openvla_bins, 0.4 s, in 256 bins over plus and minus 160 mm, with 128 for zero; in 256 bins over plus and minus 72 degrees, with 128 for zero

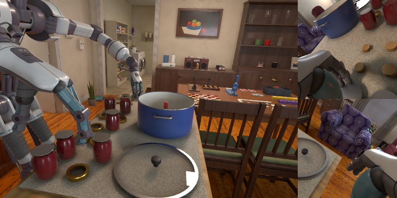R -198 61 355, -4 95 32, 99 9 -13, 119, tips 21 -14 152, 34 130 154, 9 130 155. L -102 -45 1383, -5 95 31, -54 -29 79, 39, tips 22 -28 153, 34 -85 154, 9 -90 155. Base. Camera 442, 4 -95 -32

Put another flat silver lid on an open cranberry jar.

128 128 128 128 128 128 255 128 128 128 128 128 128 128 128 128 128 108 61 128 128 128 53 128 128 128 128 128 128 128 128 128 128 128 128
